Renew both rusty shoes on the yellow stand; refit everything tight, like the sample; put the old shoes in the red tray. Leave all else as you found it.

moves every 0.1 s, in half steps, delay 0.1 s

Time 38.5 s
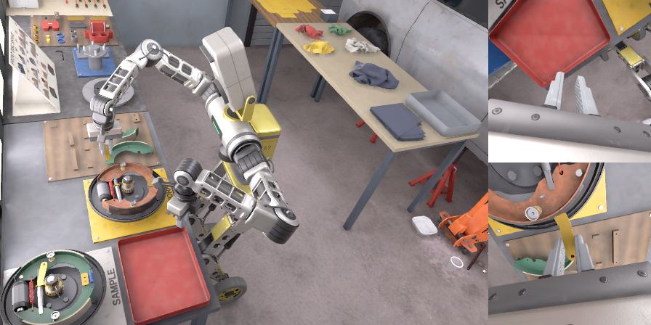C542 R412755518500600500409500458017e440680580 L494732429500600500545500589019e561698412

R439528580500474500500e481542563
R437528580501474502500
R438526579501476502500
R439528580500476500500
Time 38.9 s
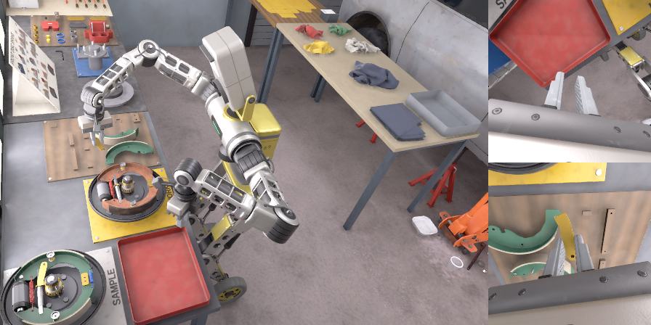C542 R399761536500600500419500442017e437688594 L494732429500600500545500589019e561698412

R438526579500474500500
R438526579500474500500e496540535
R439526580501476502500e495544531
R439530580501476502500e498534521
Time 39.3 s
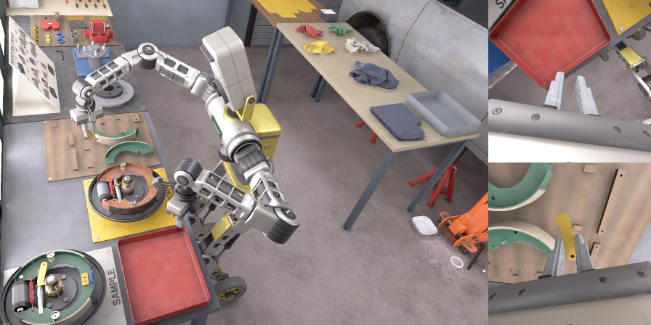C542 R386767553501600500431500428017e435696602 L494732429500600500545500589019e561698412

R441530576500476500500
R449538566500480500500
R460550551500484500500
R477554526501490502500
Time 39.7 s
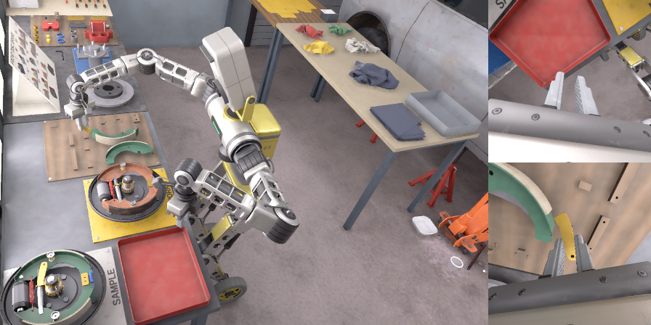C542 R374775569501600500443500418017e435704605 L494732429500600500545500589019e561698412

R493550507
R500540500
R500528500
hold
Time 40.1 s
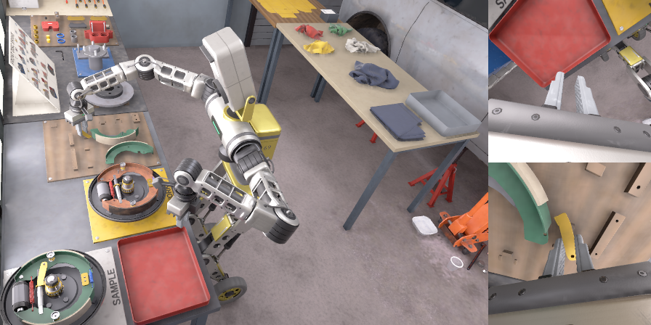C542 R372785571500600500446500416017e433710604 L494732429500600500545500589019e561698412

R502502499
hold
R500500500
R498500501500500500510
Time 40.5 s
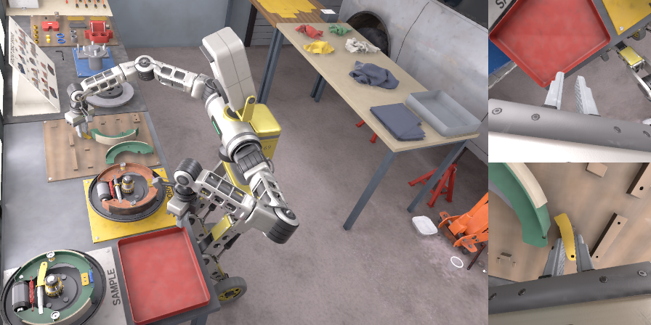C542 R372786571500600500446500416017e433711604 L494732429500600500545500589019e561698412

hold
hold
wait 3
R500492500
R502480499
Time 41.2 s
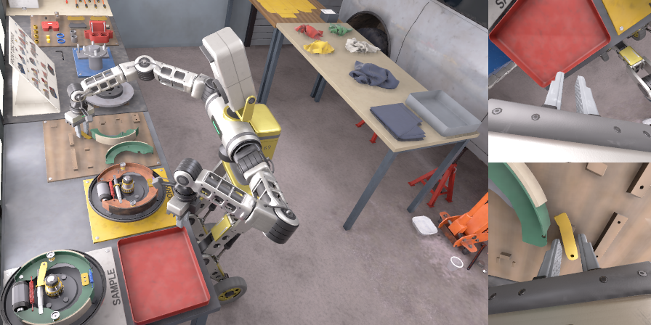C542 R372786571500600500446500416027e433711604 L494732429500600500545500589019e561698412

R505458497500502500500
R512442489500508500522
R534444468500526500500
R559456448499544498500
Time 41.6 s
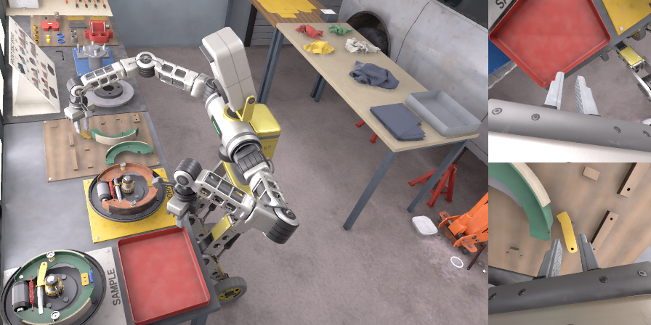C542 R373777570500600500443500418027e434706605 L494732429500600500545500589019e561698412

R573466438499552498500e513454511
R578472434500556500500
R577474433500556500500
R576476434500556500500
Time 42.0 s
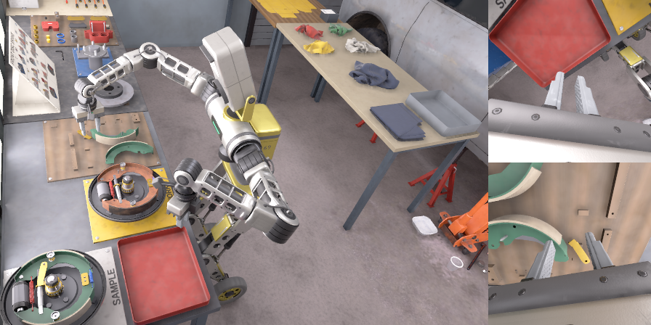C542 R388769558500600500418500443049e437697608 L494732429500600500545500589019e561698412

R576476434499558498500
R577476433499558498500
R577474433499556498500
R577474433499556498500e507460458
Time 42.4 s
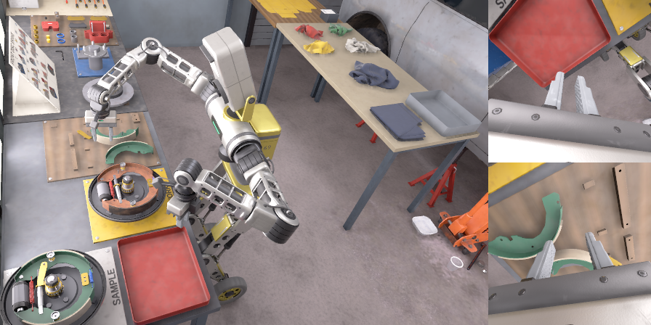C542 R404764543500600500402500482049e438690604 L494732429500600500545500589019e561698412

R576476434500558500500
R576478434502558499500
R577482433499558498500
R579486431499556498500
